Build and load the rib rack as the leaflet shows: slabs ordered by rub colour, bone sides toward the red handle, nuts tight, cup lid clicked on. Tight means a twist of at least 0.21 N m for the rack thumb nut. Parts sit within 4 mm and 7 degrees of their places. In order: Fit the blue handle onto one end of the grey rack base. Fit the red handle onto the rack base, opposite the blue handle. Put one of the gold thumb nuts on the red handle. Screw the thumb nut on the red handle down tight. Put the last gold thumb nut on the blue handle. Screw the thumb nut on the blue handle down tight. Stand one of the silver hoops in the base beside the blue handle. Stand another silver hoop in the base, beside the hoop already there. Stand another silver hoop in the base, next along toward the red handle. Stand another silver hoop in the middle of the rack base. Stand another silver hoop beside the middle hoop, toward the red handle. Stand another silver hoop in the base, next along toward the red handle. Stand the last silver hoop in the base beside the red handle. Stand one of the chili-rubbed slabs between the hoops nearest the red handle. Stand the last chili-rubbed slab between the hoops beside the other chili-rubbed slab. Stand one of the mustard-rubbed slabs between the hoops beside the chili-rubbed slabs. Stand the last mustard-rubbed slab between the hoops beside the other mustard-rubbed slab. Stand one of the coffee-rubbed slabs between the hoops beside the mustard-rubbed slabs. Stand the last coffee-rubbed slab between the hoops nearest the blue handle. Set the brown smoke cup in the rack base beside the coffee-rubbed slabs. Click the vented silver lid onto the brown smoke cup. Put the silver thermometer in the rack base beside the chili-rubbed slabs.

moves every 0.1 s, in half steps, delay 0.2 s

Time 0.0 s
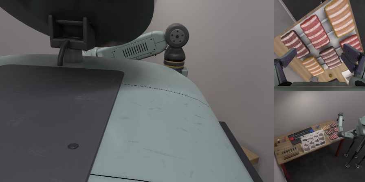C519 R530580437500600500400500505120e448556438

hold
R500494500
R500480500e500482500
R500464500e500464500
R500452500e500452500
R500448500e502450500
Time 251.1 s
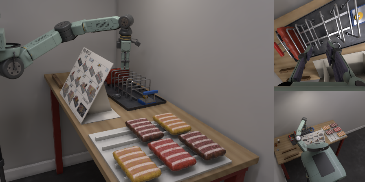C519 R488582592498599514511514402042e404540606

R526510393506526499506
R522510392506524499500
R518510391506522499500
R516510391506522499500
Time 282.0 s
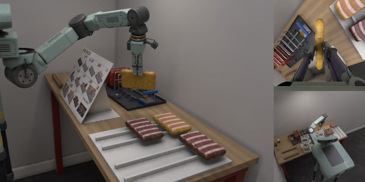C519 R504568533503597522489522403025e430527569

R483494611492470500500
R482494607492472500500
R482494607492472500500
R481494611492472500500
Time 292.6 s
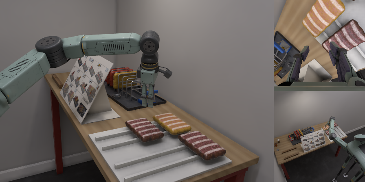C519 R520591488512595529461531413063e423545479

R546542481515574481500
R542536482513564483500
R526522488507540487500
R509508496501516494500
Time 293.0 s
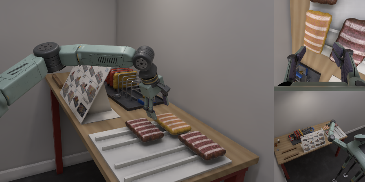C519 R530600483538589527427546449080e417553484

hold
hold
R509516506
R516530510500500500500
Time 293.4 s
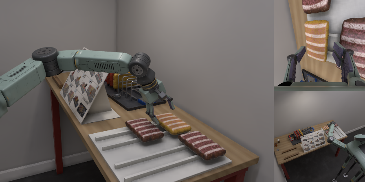C519 R532602482544587523423550460080e416555485

R522538512
R522536512
R518530511
R516524508
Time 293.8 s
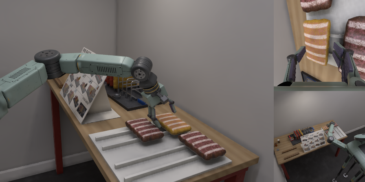C519 R536608484544587523423550460080e420559485

R515518508
R513514507
R509508504
hold
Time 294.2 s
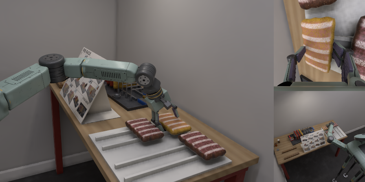C519 R539613486544587523423550460080e422561484

hold
R500500500500500500460
R500500500500500500460
R500498500500500500460
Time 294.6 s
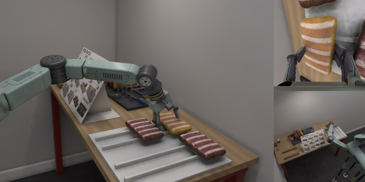C519 R540614486544587523423550460079e423561484

R500498500500500500460
R500500500500500500490
R500504500500500502490
R500508500500500502490
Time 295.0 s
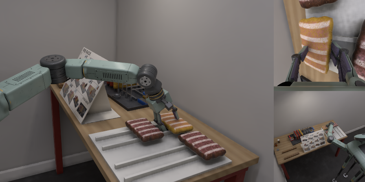C519 R540613486545586524424551460059e423561484

R500510500499500504490
R500514502497500505466
hold
hold
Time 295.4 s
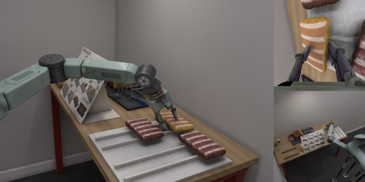C519 R540612486546585525425552461052e422561484

R500518502
hold
hold
R500518502496500509500
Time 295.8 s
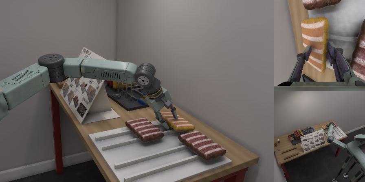C519 R540611486548584525425554461047e421561485

R500514502
R500510502
R500508500
R500506500496500507500
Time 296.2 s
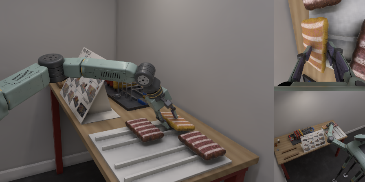C519 R540610486548585524425553461045e422560484

R498504500
R498502501
R498498500
R496490499496500507500
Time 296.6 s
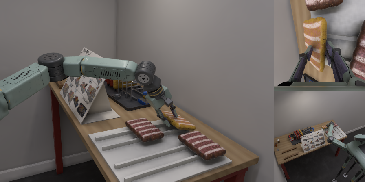C519 R540609486548584524425554461038e422559484

R496486499
R494478499499500506500
R495470497
R497462497499498504500
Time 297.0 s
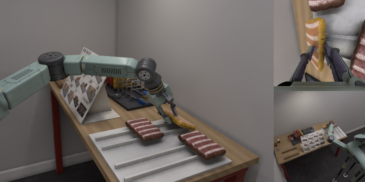C519 R540604487548585524425553461032e422557484

R498456500500500502500
R498452500
R498450500500498500500
R499440498500490502500
